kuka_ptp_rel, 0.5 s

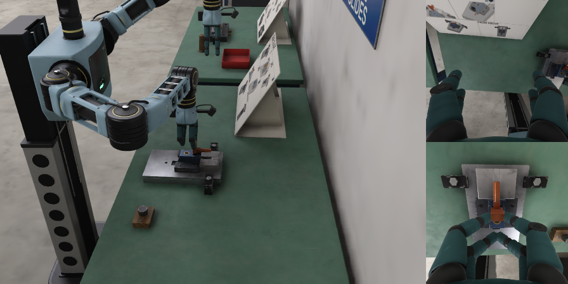R joints 88 45 -90 118 -93 92 -13, 403 -136 113, 1 -4 -100, -6 -100 4, 15, tips 18 -15 130, 19 16 131, -19 5 127, -19 -5 127. L joints 120 43 -97 91 -68 103 -41, 477 201 311, 0 0 -100, 0 -100 0, 112, tips 19 66 131, 19 -66 131, -19 -66 131, -19 66 131. Torso joints 677. Base. Camera 511 -1253 847, -2 84 -55, 100 2 -1

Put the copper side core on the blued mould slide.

R: PTP_REL {A1 -0.32, A2 0.46, A3 -0.23, A4 0.25, A5 -0.42, A6 -0.30, A7 -0.20}
R: GRIP(0.0)
R: SET_thumb({thumb_x -0.1, thumb_y -0.9, thumb_z 1.0})
R: SET_index({index_x 0.0, index_y -1.0, index_z -1.0})
